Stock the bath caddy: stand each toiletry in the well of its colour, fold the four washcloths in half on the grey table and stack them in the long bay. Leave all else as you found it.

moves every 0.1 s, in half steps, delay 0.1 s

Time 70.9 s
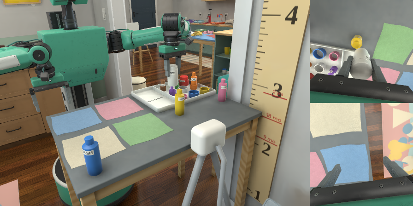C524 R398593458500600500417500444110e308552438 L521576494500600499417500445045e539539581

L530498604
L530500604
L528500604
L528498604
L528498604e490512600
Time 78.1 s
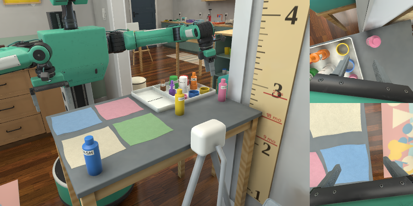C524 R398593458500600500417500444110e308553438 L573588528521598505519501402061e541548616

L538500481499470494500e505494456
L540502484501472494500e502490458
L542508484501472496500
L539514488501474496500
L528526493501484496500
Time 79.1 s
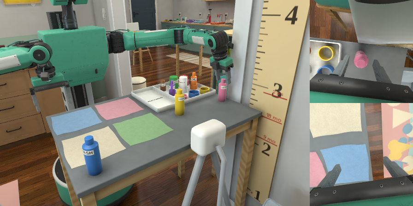C524 R398593458500600500417500444110e308552438 L586598523522597513548501412061e542549604

hold
hold
L498508502
L498518502
L498528500
L498534500
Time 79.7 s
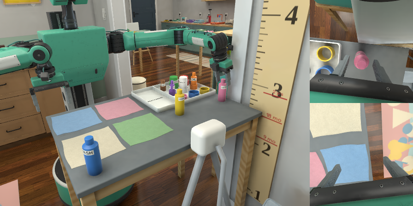C524 R398593458500600500417500444110e308553438 L586600523522597513548501412061e542550605

L498536502
L498532502
L498526502
L498518500
L498510500
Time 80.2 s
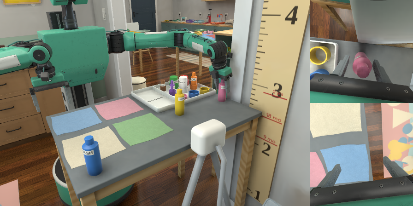C524 R398593458500600500417500444110e308553438 L586610523522597513548501412061e542554604

hold
hold
hold
L498496502500500498468
hold
L498498502
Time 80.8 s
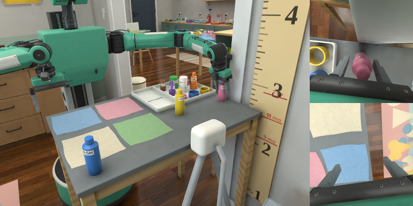C524 R398593458500600500417500444110e308552438 L586611523523597513548500412058e542554604

Le503496496
hold
hold
hold
hold
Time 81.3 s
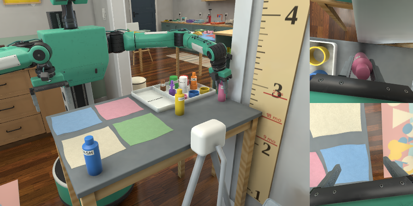C524 R398593458500600500417500444110e308552438 L586611523523596513548500412039e542553604

L498488502
L498474502
L498458500
L496446499
L489438502500502500500
L477438503500506500500
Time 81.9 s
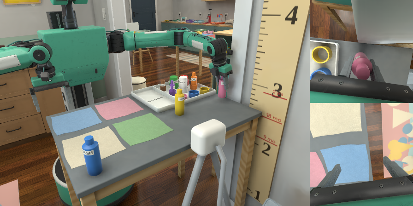C524 R398593458500600500417500444110e308552438 L586604523523596513548500412039e542551605

L452454507500512500500e498480520
L429474508500518500500
L414488509500520500500
L411494508500520502500
L411498508500522502500
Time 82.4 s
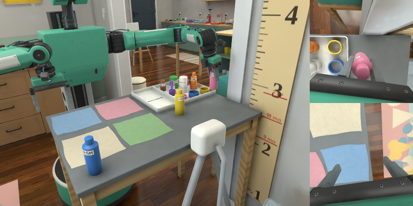C524 R398593458500600500417500444110e308552438 L572594525525596510537500407039e542548611

L411498508500522500500
L408498510500522500500
L410498510500522502500
L413500509502520502500
L419502508502518500500e500496500
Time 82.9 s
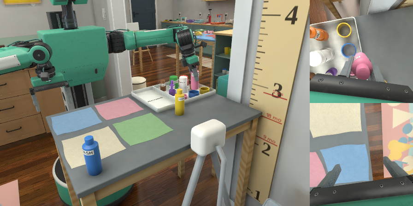C524 R398593458500600500417500444110e308552438 L547594527526596504515500401039e541549618

L442516505500514500500e500498500
L467528503500508502500
L485530503500504502500
L494522501
L498512502
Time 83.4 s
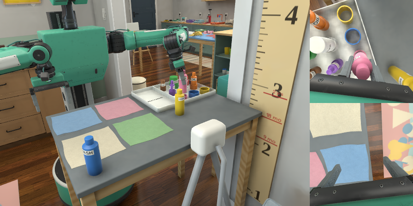C524 R398593458500600500417500444110e308552438 L536599528526597502506500400039e541550619

hold
hold
hold
L498504502
L498512502
L498518502
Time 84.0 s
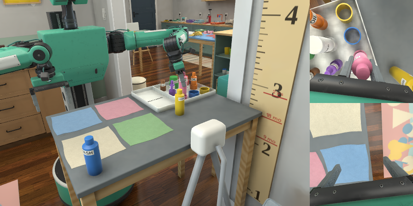C524 R398593458500600500417500444110e308552438 L536602528526597502506500400039e541551619

L498520502
L498520502
L498518502
L498516502
L498514502
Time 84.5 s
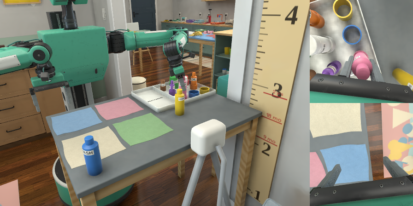C524 R398593458500600500417500444110e308552438 L536608528526597502506500400039e541553619

L498508502
hold
hold
L498498500500500500514
hold
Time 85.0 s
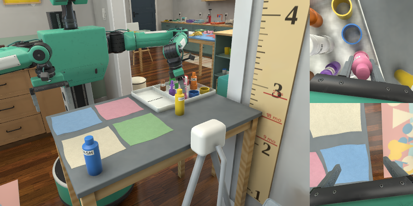C524 R398593458500600500417500444110e308552438 L536610528526597502506500400039e541553619

hold
L500498502
hold
hold
hold
L498486502
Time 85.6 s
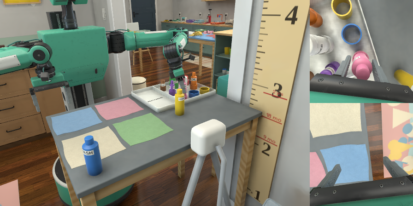C524 R398593458500600500417500444110e308552438 L536610528526597502506500400053e541553619

L498474502
L498458502
L498446502
L498436502e500476492
L496432497
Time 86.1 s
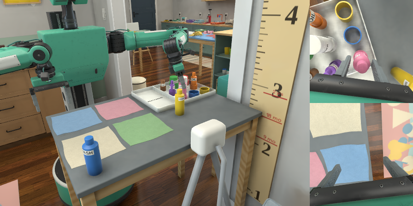C524 R398593458500600500417500444110e308552438 L536600528526597502506500400053e541550619

L489432485498504498500
L480438469498510498503
L464456444498518498500
L450480423497526495500
L443494411495530493500e501484414
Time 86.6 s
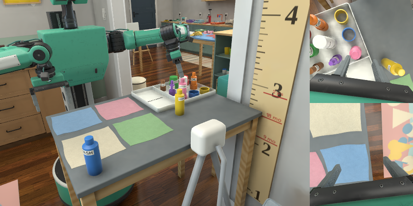C524 R398593459500600500417500444110e308552438 L532586522527596499499499400056e542546611

L443496411493530493500
L443496411493530494500
L441496410495530495504
L443498411495530495500
L443498411493530494500e481492414
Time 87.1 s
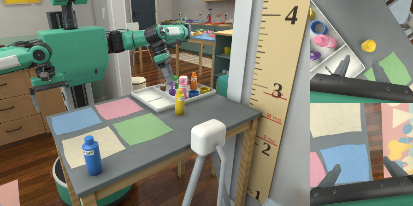C524 R398593458500600500417500444110e308552438 L517585497530594486471495404060e541543588

L443498411493530493500e478490418
L440496412493530493503
L441498410495530495500
L441498410495530495500
L443496411493530494500e464496425
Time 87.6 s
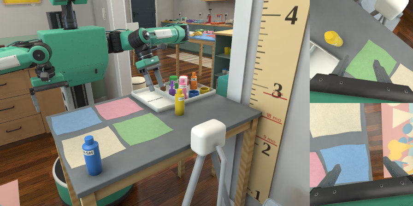C524 R398593458500600500417500444110e308552438 L500585470529592473443494418063e532542561

L442496413493530494503
L442496413493530494500
L442496413493530494500
L442496413493530494500e454504434
L440496412493530494503e450500435
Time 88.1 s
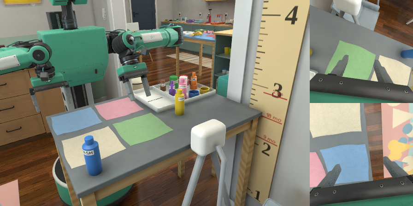C524 R398593458500600500417500444110e308552438 L486585448525589462424494435066e524542546

L440496412493530494500e446502436
L442498413493530494500e443508437
L442498413493530494500e441512439
L442496413493530494503e437512440
L442496413493530494500e432510443
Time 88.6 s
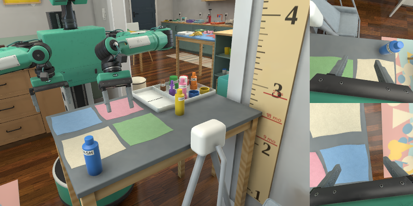C524 R398593458500600500417500444110e308552438 L469585424518586452409495458069e509542529

L442496413493530494500
L444498415493528494500
L448504422493526494500
L462522437495520495500
L479538455496512497503
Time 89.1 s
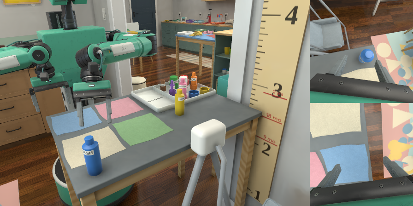C524 R398593458500600500417500444110e308552438 L453586398507583444401499486072e486547513

L493546474498506500500
L503544486
L503536495e487520493
L502524498e491510494
L500510500
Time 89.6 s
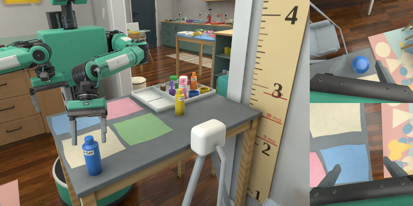C524 R398593458500600500417500444110e308552438 L451597392506582443400500490075e482552511

hold
hold
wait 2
L501498504
L503498507
hold
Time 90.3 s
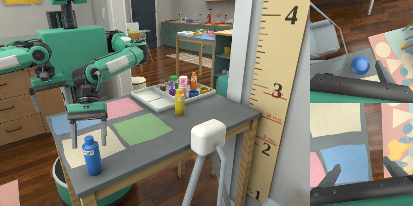C524 R398593458500600500417500444110e308552438 L451598392506582443400500490075e481553511

L503498505
hold
hold
L500506502500500500497
L498514500500500500495
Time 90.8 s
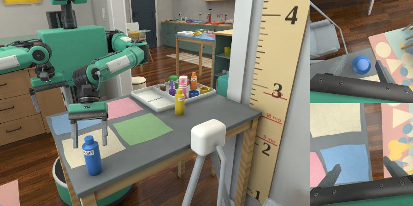C524 R398593458500600500417500444110e308552438 L451599392506582443401500490072e482553511

L498524498
L498528498
L498530500
L500526502
L502520502
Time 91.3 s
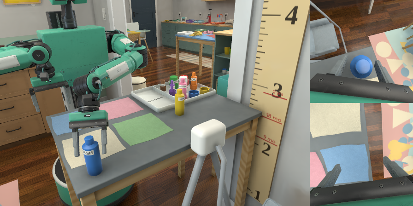C524 R398593458500600500417500444110e308552438 L451606391506582443401500490070e480557510

L500516502
L499508504
hold
hold
hold
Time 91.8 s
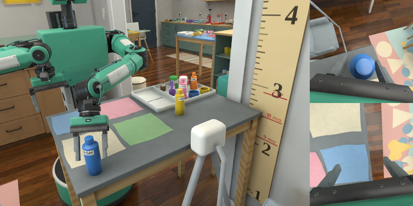C524 R398593458500600500417500444110e308552438 L451609391506582443401500490070e480559510

L500498502498500500466
hold
L501498504500500500500
hold
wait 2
L499486504
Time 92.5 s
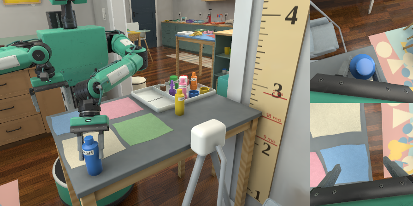C524 R398593458500600500417500444110e308552438 L451609391506582443401500490047e480559510

L499472504
L499454504
L503442507e502468500
L509432516500498500500
L518430530500496500500
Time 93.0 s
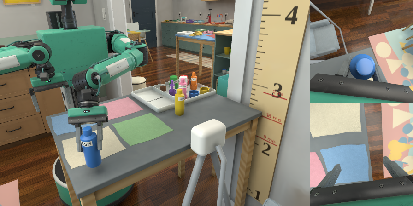C524 R398593458500600500417500444110e308552438 L451600392506582443401500490047e481555511

L534440552500494500500
L549454571500492500500
L557466583500490502500e585478552
L558470587500488502500e582476558
L557474589502488500500e576480560
